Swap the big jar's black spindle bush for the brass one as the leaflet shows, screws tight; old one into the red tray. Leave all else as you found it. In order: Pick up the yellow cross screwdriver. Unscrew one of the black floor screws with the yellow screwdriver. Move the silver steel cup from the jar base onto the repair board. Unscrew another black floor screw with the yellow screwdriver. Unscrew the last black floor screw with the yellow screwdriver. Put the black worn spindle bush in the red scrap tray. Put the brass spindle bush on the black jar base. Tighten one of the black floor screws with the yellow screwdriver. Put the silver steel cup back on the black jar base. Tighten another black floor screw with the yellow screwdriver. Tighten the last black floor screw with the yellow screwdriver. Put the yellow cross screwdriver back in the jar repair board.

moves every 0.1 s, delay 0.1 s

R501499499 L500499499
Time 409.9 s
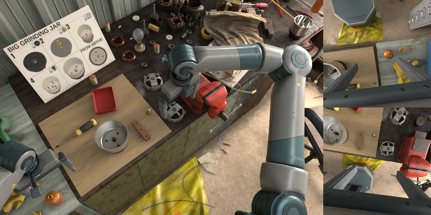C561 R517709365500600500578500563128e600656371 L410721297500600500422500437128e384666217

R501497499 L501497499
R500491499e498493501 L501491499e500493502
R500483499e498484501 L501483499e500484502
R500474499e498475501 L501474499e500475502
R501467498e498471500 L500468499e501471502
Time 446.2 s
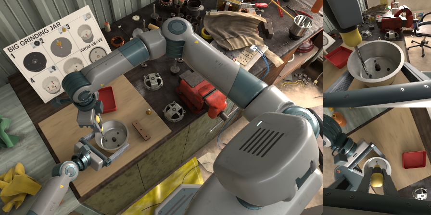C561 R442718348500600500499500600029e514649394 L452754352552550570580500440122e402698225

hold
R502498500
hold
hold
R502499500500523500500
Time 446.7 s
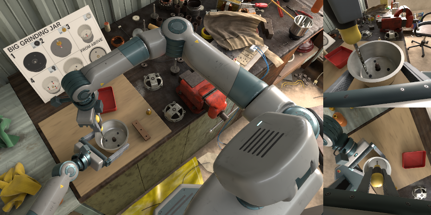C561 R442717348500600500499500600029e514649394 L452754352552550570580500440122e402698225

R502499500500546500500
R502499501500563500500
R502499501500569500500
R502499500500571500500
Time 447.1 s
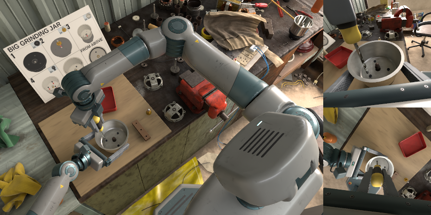C561 R442718348500600500563500577029e514648394 L452754352552550570580500440122e402698225

R502499500500571500500
R502498500500571500500e500493499
R502498500500571500500
R502498500500571500500
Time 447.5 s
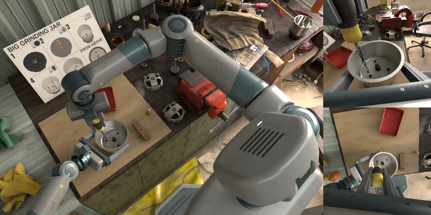C561 R442717348500600500599500517029e514646394 L452754352552550570580500440122e402698225

R502499499499572500500
R502499499500572500500
R502499500500568500500
R502499500500548500500
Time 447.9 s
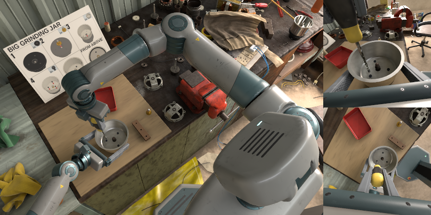C561 R442717348501600500580499440029e514645393 L452754352552550570580500440122e402698225

R502499500500527501500
hold
hold
hold
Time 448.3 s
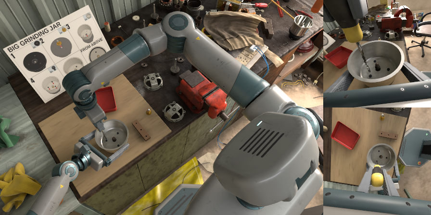C561 R442718348500600500564500423029e515644394 L452754352552550570580500440122e402698225

hold
R501498499500523500500
R501499499500545500500
R501499499500563500500
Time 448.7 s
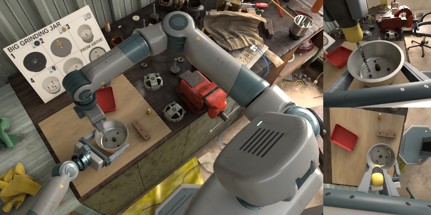C561 R442717348500600500547500412029e514644394 L452754352552550570580500440122e402698225

R501499499500569500500
R501499499500571500500e499491497
R501498500500571500500
R501498500500571500500
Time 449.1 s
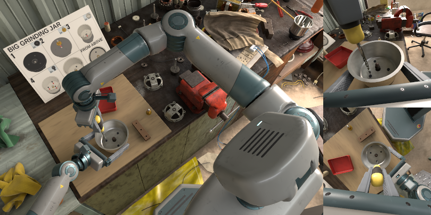C561 R442718348500600500469500405029e514641393 L452754352552550570580500440122e402698225

R501498500500571500500
R501499500500571500500
R501499500500572500500
R501499500500572500500
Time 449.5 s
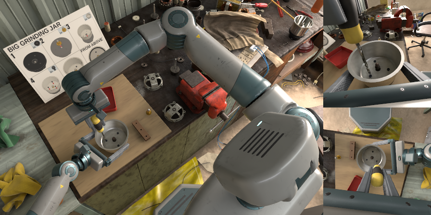C561 R442718348500600500406500467029e514638392 L452754352552550570580500440122e402698225

R501499500500568500500
R501498499500549500500
hold
hold
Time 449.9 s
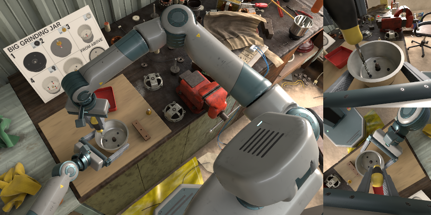C561 R442717348500600500401500517029e514635391 L452754352552550570580500440122e402698225

R502499500
hold
hold
R502507501500502500500
R503514502501499500500
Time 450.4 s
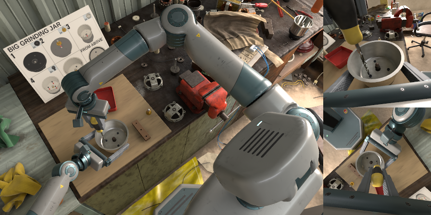C561 R442719348500600500402500520029e514635391 L452754352552550570580500440122e402698225

R503515502501479500500
R502510502501455500500
R501504501500437500500
R501503500500429500500e501510503
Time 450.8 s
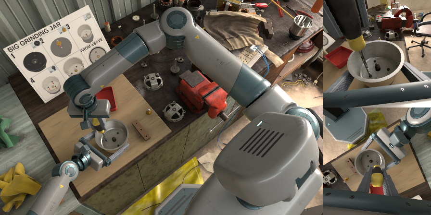C561 R442721348500600501402500482029e514639392 L452754352552550570580500440122e402698225

R501503500500426501500
R501503500500426501500
R501503500500426501500
R501502500500426500500
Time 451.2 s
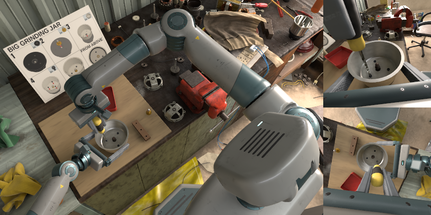C561 R442722348499600501448500414029e514641393 L452754352552550570580500440122e402698225

R502502500500425500500
R502502500500425501500
R502502500500425501500
R502502500500425500500
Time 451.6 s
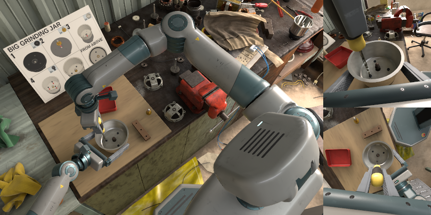C561 R442722348499600500531500405029e515644394 L452754352552550570580500440122e402698225

R502502500500425500500
R502502500500426500500
R502502500500426500500
R502502500500426500500e498507499
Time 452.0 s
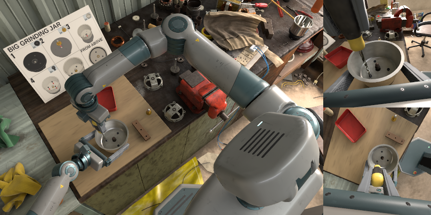C561 R442721348499600499592500460029e514647394 L452754352552550570580500440122e402698225

R502502500500425500500
R502502501500425501500
R502502501500425501500
R502502501500426500500
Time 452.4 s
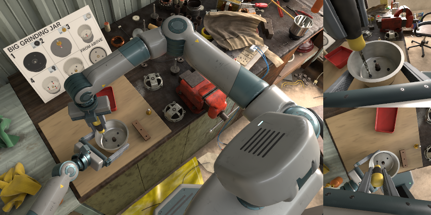C561 R442721348500600498585501552029e514649394 L452754352552550570580500440122e403698225

R501502500501426500500
R501502500501425500500
R502502500500428501500
R502501501500447501500
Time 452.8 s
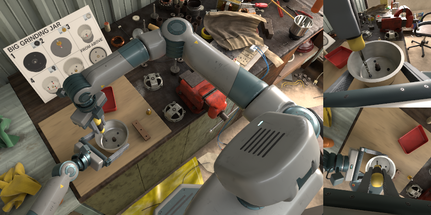C561 R442721348501600499528500596029e514650394 L452754352552550570580500440122e403698225

R502500501500472501500
R501496500500509500500
R501493500500540500500e500491499
R501492500500562500500e500490499
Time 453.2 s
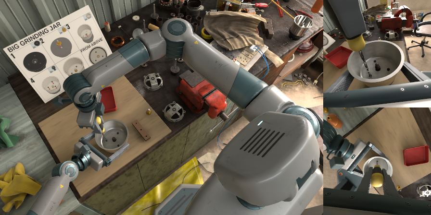C561 R442721348501600499530500595029e514650394 L452754352552550570580500440122e402698225

R502493500500570500500
R502496499500573500500
R501498499500574500500
R501499499500574500500
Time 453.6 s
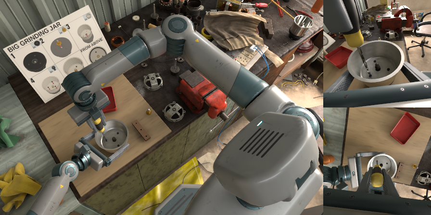C561 R442720348501600499586500551029e514647394 L452754352552550570580500440122e402698225

R501499500500574500500
R501498500499574500500
R501498500499574501500
R501498500500574501500
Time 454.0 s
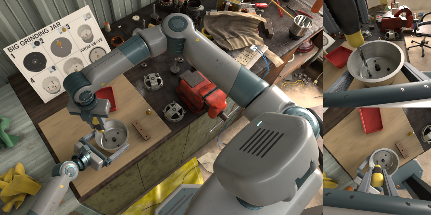C561 R442720348500600498595500469029e515645394 L452754352552550570580500440122e402698225

R501499500500574500500e498491497
R501499500500575500500
R501499500500575500500
R502499501500575500500
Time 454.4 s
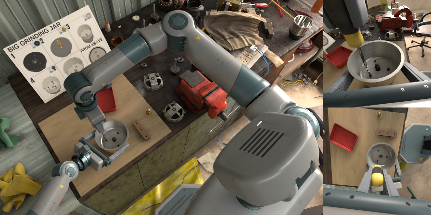C561 R442720348499600500529500404029e515642394 L452754352552550570580500440122e402698225

R502499501500574500500
R501498501500574500500
R502499500500574500500
R502499500500574500500
